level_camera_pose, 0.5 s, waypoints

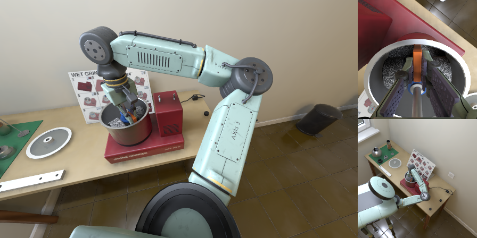R -186 335 326, -1 100 0, -70 0 -72, 11. Base. Head 8 47. Camera 1347, 0 73 68, 100 0 0
R454584331499600500430500428011 B500500500 E500500

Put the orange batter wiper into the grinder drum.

R454585332498600501430500428000 E501500
